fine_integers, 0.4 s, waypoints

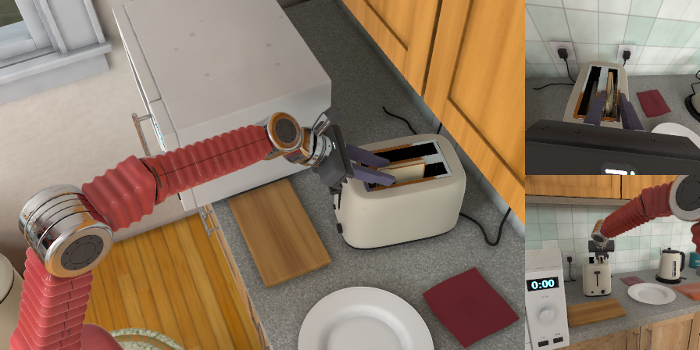R 770 -143 1129, 68 -44 -59, -55 -84 0, 32. Camera 134 -594 2110, 36 50 -79, 75 -66 -7
77049,-14317,112864,24876,-7446,12612,3227

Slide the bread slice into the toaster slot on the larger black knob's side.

76639,-14044,113739,24871,-7450,12620,4020
